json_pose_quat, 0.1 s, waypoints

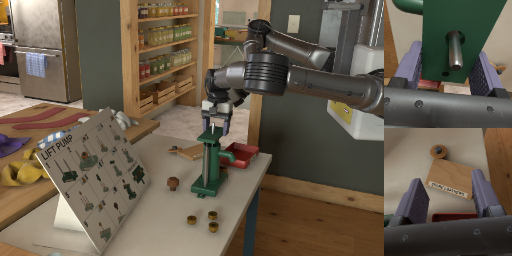R 494 -213 212, 75 -25 -62, -32 -95 0, 57. L 504 28 189, 0 0 -100, 95 -32 0, 60. Base. Camera 534 1226 617, 4 -94 -33, -100 -5 3
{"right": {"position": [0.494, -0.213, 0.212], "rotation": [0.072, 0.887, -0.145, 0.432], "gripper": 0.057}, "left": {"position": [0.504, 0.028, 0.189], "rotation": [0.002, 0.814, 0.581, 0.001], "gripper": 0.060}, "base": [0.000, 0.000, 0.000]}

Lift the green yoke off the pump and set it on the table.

{"right": {"position": [0.494, -0.212, 0.212], "rotation": [0.072, 0.888, -0.148, 0.430]}, "left": {"position": [0.505, 0.029, 0.251], "rotation": [0.002, 0.810, 0.586, 0.002], "gripper": 0.050}, "base": [-0.001, 0.000, 0.000]}
